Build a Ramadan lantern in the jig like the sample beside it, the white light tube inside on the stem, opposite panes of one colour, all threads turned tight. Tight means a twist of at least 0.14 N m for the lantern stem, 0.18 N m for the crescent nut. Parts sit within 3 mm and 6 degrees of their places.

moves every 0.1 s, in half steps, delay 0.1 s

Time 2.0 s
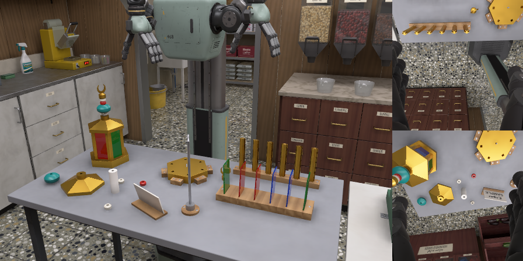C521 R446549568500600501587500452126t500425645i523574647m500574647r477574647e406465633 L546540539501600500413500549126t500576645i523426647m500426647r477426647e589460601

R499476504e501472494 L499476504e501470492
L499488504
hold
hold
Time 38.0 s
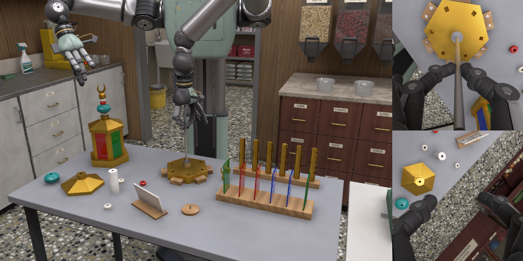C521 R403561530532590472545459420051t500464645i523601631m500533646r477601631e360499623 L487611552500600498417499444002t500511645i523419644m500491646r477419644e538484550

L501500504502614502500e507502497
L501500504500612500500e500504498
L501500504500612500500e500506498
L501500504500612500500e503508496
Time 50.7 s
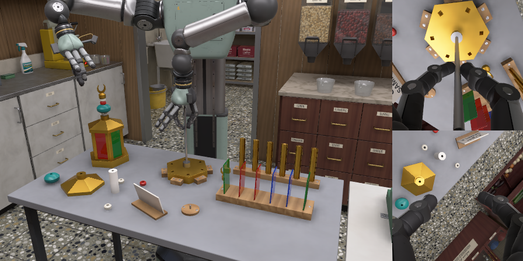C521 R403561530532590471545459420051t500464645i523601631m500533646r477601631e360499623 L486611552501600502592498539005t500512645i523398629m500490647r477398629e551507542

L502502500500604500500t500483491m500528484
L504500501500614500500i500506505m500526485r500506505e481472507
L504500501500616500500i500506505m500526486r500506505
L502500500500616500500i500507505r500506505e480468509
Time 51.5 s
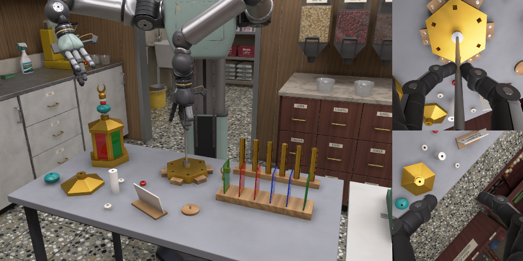C521 R403561530532590471545459421051t500464645i523601631m500533646r477601631e360499623 L487612552501600499535499407002t500511644i523411640m500492646r477411640e545494545

L500500502500614500500r500502501e477470514
L500502502500614502500i500503502
L499502504500616502500
L499500504500614500500r500503502
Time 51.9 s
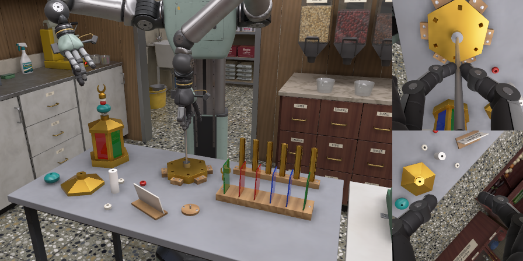C521 R403561530532590471545459420051t500464645i523601631m500533646r477601631e360499623 L487612552501600498452499412002t500511644i523415642m500492646r477413641e541488548

L499502504500614500500i500500499r500503502e487490508
L499502506500616502500
L499500506500616502500i500501500r500501500e500500500
L499502506500616500500i500504502r500499499
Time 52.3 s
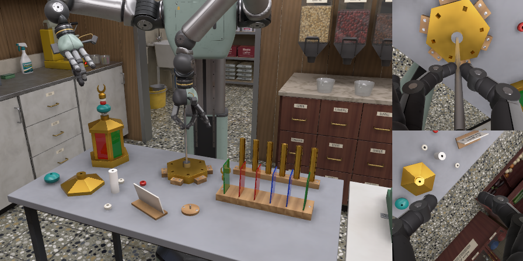C521 R403561529532590472545459420051t500464645i523601631m500533646r477601631e360499623 L487612551499600498403499478002t500511644i523417642m500492646r477416643e538483551

L501502506502616500500i500506503r500500499e500504498
L501502506502616500500i500504502r500502501e500504498
L501502506500614500500i500503501r500504502e503508496
L501502506500614500500r500505502e501508496
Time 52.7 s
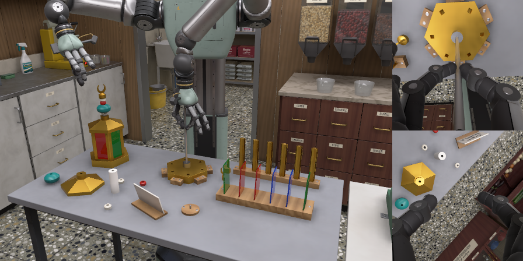C521 R402561530532590471545459420051t500464645i523601631m500533646r477601631e360499623 L486612551499600500426499568002t500511644i523422645m500492646r477417643e538483551

L503502507502616500500e498504498
L503502507502616500500
L503502507500606500500
L503502507500566500500
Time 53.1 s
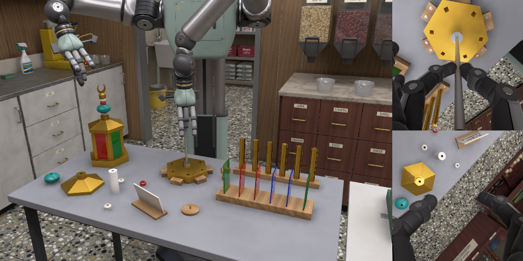C521 R402561529532590471545459420051t500464645i523601631m500533646r477601631e360499623 L486612551499600501492499600002t500511644i523423645m500492646r477421645e537482551

L505502505502524500500
hold
L505502505500500500500
hold
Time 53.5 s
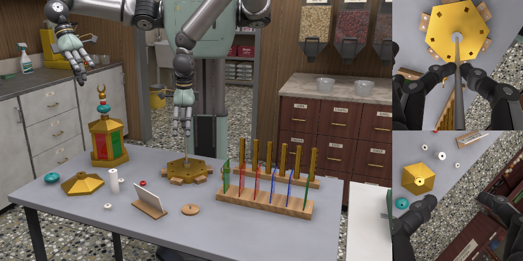C521 R402561530532590471545459420051t500464645i523601631m500533646r477601631e360499623 L486612552499600501512499599002t500511644i523423645m500492646r477421645e536480553

hold
L504498503500500500500
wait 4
L504498503500500500500
hold
hold
L504498503500496500500t500484492m500524486r500501501
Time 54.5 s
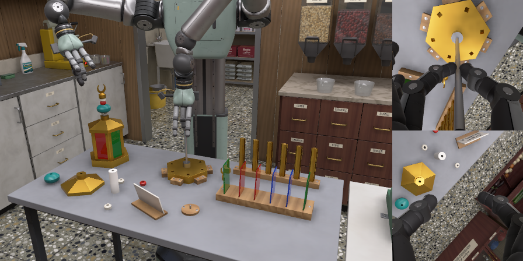C521 R402561530532590471545459420051t500464645i523601631m500533646r477601631e360499623 L486612552499600501513499599002t500511644i523423645m500492646r477421645e536480553

L504500503500482500500t500492497m500512495
L503502505500464500500t500501500m500501500r500500499
L505502505500432500500m500499500r500500499
L505502505502404500500
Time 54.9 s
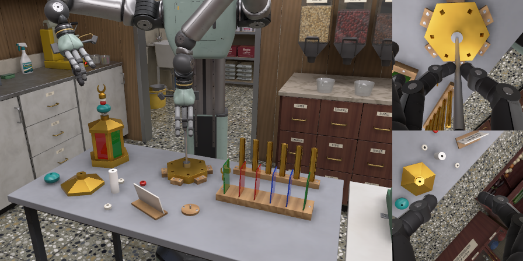C521 R402561530532590471545459421051t500464645i523601631m500533646r477601631e360499623 L486612552499600501494499600004t500512645i523423645m500490647r477422645e536481552

L503502505502390500500t500501499m500500499r500499500
L503502505500388500500t500502500m500500499
L503502505498388500500t500503500m500499499e514530486
L503502505500386500500m500499499
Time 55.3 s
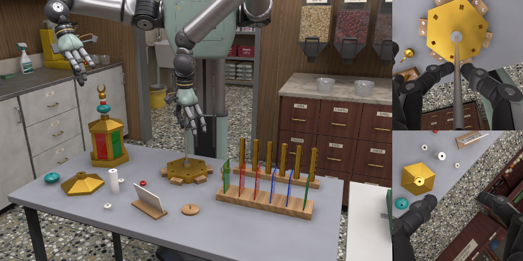C521 R403561529532590472545459420051t500464645i523601631m500533646r477601631e360499623 L486612552498600500424499565008t500514644i523423645m500488647r477421644e542487548

L501502504500388500500t500501500
L502502502500386500500t500499500
L502502502498386500500t500499500i500497499m500499500r500497499e506532491
L502502502498388500500i500490495m500498500r500491496
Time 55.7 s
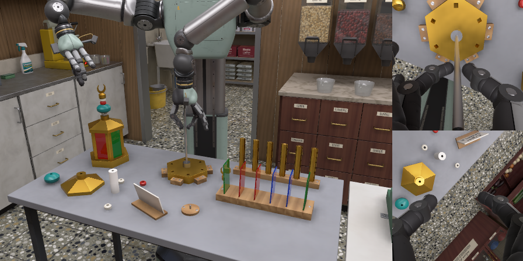C521 R402561530532590471545459421051t500464645i523601631m500533646r477601631e360499623 L486612552499600499401499488010t500515644i523423645m500487646r477421644e546494545

L501502504500388500500t500501500i500486492r500485491
L502502502500388500500i500486492r500487491
L504502503500386500500i500487491r500488491e503532494
L504502503500386500500i500489492r500491493
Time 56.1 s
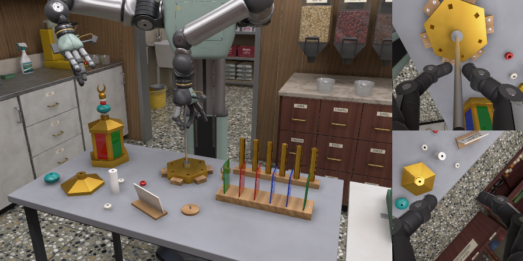C521 R402561530532590471545459421051t500464645i523601631m500533646r477601631e360499623 L486612552500600499442499419012t500515644i523408637m500486646r477407636e548500543

L502502502500388500500i500492494r500494496
L502502502500388498500t500501501i500495496r500496497
L502502502500386498500r500498498e503528496
L502502500498386500500e494506501
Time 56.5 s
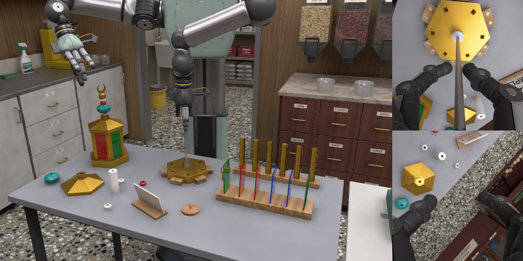C521 R403561530532590471545459420051t500464645i523601631m500533646r477601631e360499623 L486612552501600500521499402013t500516645i523398630m500486646r477399630e550507542

L502502500498388500500e494502501
L502502502500388500500r500499499e498502500
L502502502502388500500e496504501
L504502501500388498500
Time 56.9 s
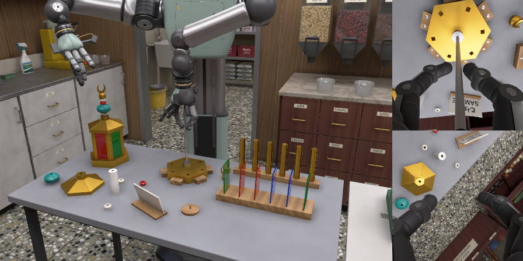C521 R402561530532590471545459421051t500464645i523601631m500533646r477601631e360499623 L486612552501600500587499450013t500516645i523398630m500486646r477398629e550507542

L504500501500388498500e502506498
L504502501500386500500e504502499
L502502500500386500500e504508499
L502500502500396500500e504502499
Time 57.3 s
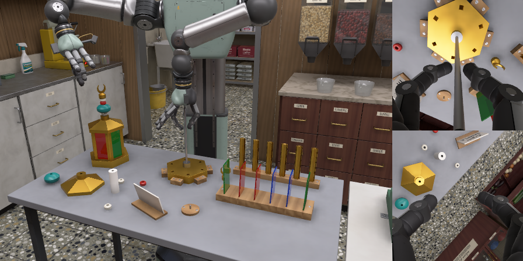C521 R402561530532590471545459421051t500464645i523601631m500533646r477601631e360499623 L486612552501600501595499531013t500516645i523398630m500486646r477398629e551508542

L504502503500436500500
L504502503500476500500
hold
hold
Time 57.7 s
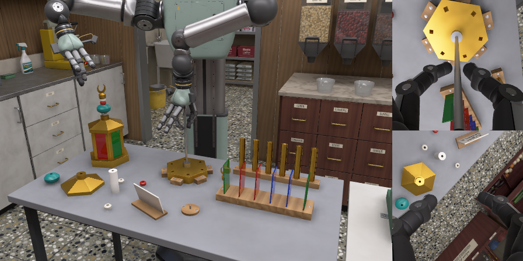C521 R402561530532590471545459420051t500464645i523601631m500533646r477601631e360499623 L486612552501600501576499565013t500516645i523398630m500486646r477398629e552508542

Lt500497500m500501501
L504502503502504502500t500494500m500504501
L502502500502508502500
L504502501500512500500t500494500m500506500
L504502501500528500500t500499499m500506499e489488502
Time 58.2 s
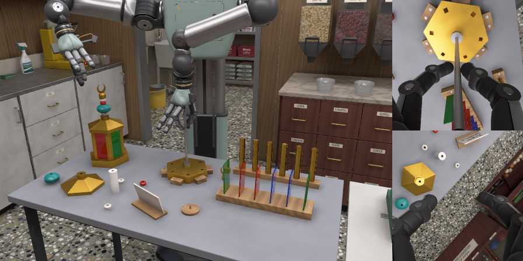C521 R402561530532590471545459421051t500464645i523601631m500533646r477601631e360499623 L486612552500600502578499562007t500513645i523398630m500488647r477398629e552509542

L502502500500550500500t500497499m500503499
L502502500500582500500t500491496i500501501m500512494r500501502
L504502503500606502500t500484493i500504503m500521489r500504503
L502500500500616502500t500481490i500507506m500526485r500506505e483468507
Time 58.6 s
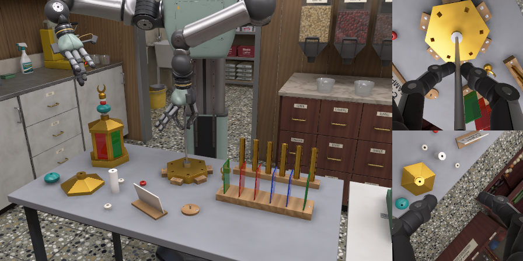C521 R402561530532590471545459421051t500464645i523601631m500533646r477601631e360499623 L486612552501600502595498530004t500512645i523398630m500490647r477398629e550505543

L502500500500620500500i500506505r500506505
L500502500498620500500t500481491i500506505r500506505
L500502500500620502500i500507505r500507505e478470511
L500500502500618502500t500482491r500507504
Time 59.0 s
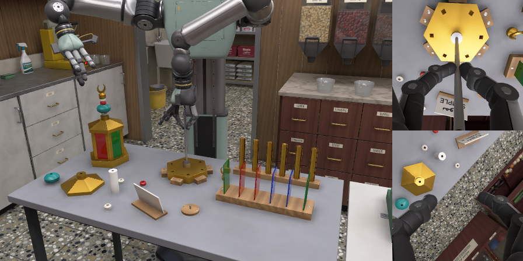C521 R403561530532590471545459421051t500464645i523601631m500533646r477601631e360499623 L486612552502600500585498447002t500510645i523405636m500491646r477404635e546498544

L500502502500618502500r500507504e475468514
L498502502500620502500i500504502r500507504
L498502502500620502500i500504502r500506504
L497502504500618502500i500505503r500506503e475472516
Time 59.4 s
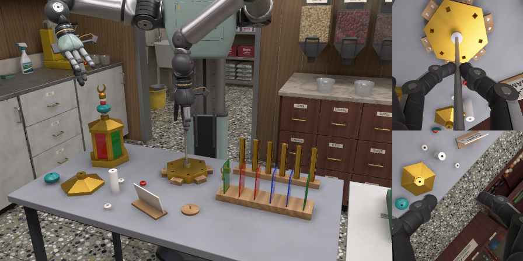C521 R403561530532590472545459420051t500464645i523601631m500533646r477601631e360499623 L487612552502600499502499400002t500510645i523412640m500491646r477414641e541489548

L497502504500620500500i500505503r500506503
L497502506500620500500i500505502r500506503
L497502506502618502500
L499502506502618502500e493490507
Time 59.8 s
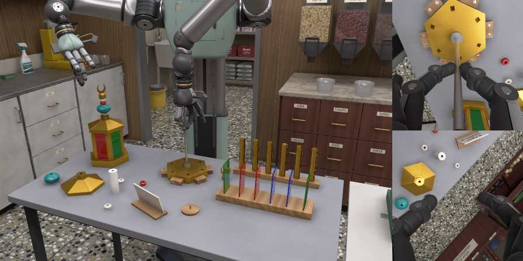C521 R403561530532590471545459421051t500464645i523601631m500533646r477601631e360499623 L487612551501600498432499426002t500510645i523418643m500491646r477420644e537484550

L499502506500616500500i500503501
L499502506500614500500e496502501
L499502508502614500500e500504498
L501502508502614500500e503508494
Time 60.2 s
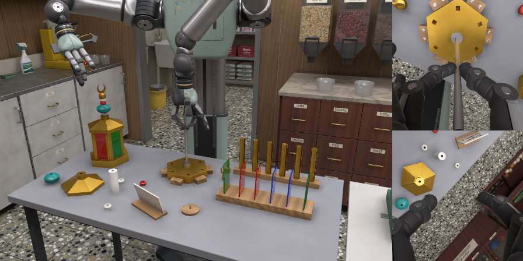C521 R402561530532590471545459420051t500464645i523601631m500533646r477601631e360499623 L486612551499600498400499503002t500510645i523421644m500491646r477422645e536481552

L501502506500616500500e498504498
L501502506500614500500e496506499
L503502507500614500500e501510496
L503502507502616500500e496504499
